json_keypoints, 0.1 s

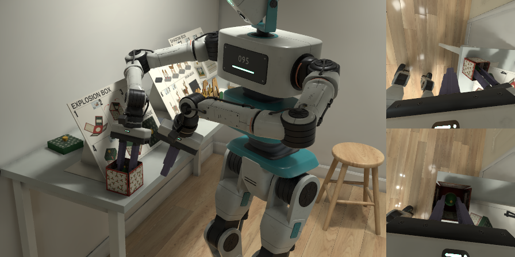R 504 -162 47, 26 13 -96, 44 -90 0, 32. L 457 6 122, 10 -36 -93, 61 -71 35, 0. Base. Camera 1179 1036 802, -58 -72 -39, -79 62 3
{"right": {"points": [471.9, -177.4, 161.9, 491.9, -138.2, 47.3, 515.2, -185.2, 47.2]}, "left": {"points": [444.8, 49.5, 232.9, 463.3, -1.3, 125.3, 451.1, 12.9, 118.3]}, "base": [0.0, 0.0, 0.000]}

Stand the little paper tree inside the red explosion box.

{"right": {"points": [471.9, -177.4, 145.9, 489.0, -132.3, 31.3, 518.1, -191.0, 31.2]}}
